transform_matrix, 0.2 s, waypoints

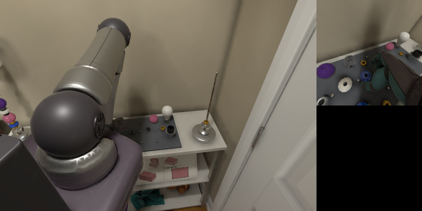R 457 190 51, 18 38 -91, 91 -42 0, 37, tips 15 11 124, 15 83 125, 6 43 74, -10 41 66, -21 39 59. Base. Camera -117 -219 765, 74 23 -64, 30 -95 0
matrix: 0.384 0.906 0.179 0.457 0.821 -0.423 0.383 0.190 0.422 0.000 -0.906 0.051; gripper: 0.037; thumb: 0.015 0.011 0.124; index: 0.015 0.083 0.125; middle: 0.006 0.043 0.074; ring: -0.010 0.041 0.066; little: -0.021 0.039 0.059
base: 0.000 0.000 0.000

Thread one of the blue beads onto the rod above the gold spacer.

matrix: 0.384 0.906 0.179 0.456 0.821 -0.423 0.383 0.192 0.423 0.000 -0.906 0.038; gripper: 0.031; thumb: 0.015 0.016 0.124; index: 0.015 0.078 0.125; middle: 0.006 0.043 0.073; ring: -0.010 0.041 0.065
